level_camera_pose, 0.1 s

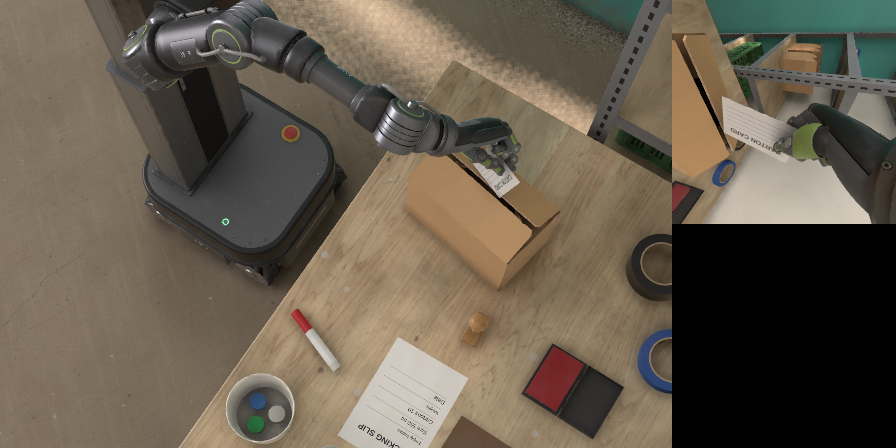R 200 1672 680, 52 68 -52, 69 2 73, 0, tips 20 47 112, 26 61 112, 5 59 115, -12 46 64, -26 44 58. Camera 2008, -4 94 33, 100 4 0
R550918420552568448569502573000t500500500i500500500m500500500r500500500l500500500

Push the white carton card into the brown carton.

R553919420552568448570501571000t502513495i499495499m501496499l500500501
